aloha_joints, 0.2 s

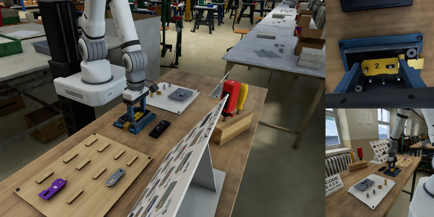R joints 23 23 131 0 26 -22, 415 -147 26, 0 0 -100, -1 -100 0, 69. Torso joints 508. Base. Camera 843 -729 490, -40 75 -52, 87 48 2
[0.395, 0.393, 2.294, 0.007, 0.458, -0.391, 0.63, 0.508, 0.000, 0.000, 0.000]

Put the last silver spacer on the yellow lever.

[0.398, 0.353, 2.286, 0.006, 0.505, -0.394, 0.72, 0.508, 0.000, 0.000, 0.000]
